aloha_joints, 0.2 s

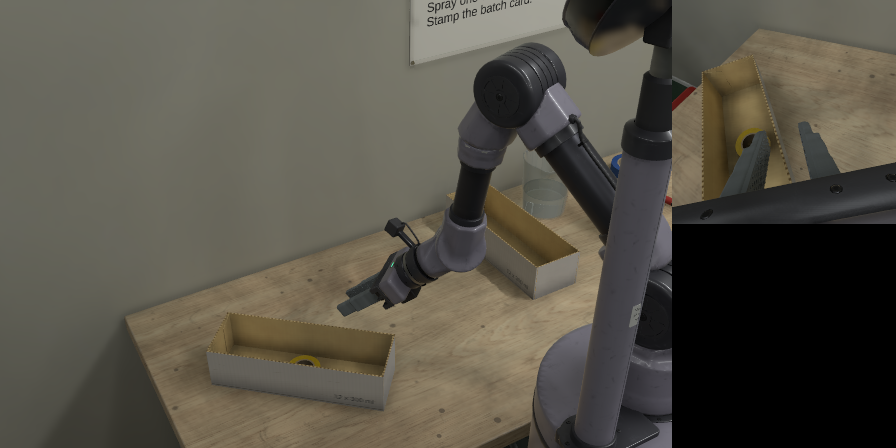R joints -20 40 131 142 48 -7, 494 242 143, 57 50 -65, 66 -75 -1, 34. Torso joints 279. Camera -549 764 1092, 75 -36 -55, -46 -89 -4
[-0.340, 0.699, 2.287, 2.480, 0.837, -0.123, 0.31, 0.279]

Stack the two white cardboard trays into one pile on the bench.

[-0.234, 0.694, 2.313, 2.495, 0.857, -0.154, 0.31, 0.279]
